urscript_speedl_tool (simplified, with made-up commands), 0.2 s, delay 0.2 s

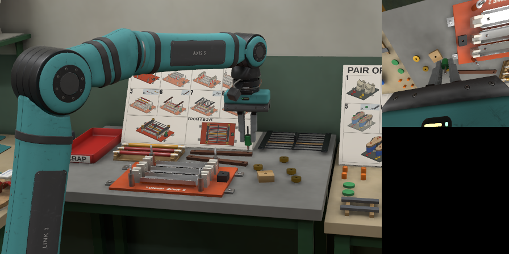R 126 477 1515, 1 100 0, -97 1 24, 16. Camera 598, -1 28 96, 100 4 0

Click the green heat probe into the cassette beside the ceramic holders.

speedl(in_tool([0.012, 0.040, 0.087, 0.00, 0.00, 0.00]), a=5)
rq_move(255)
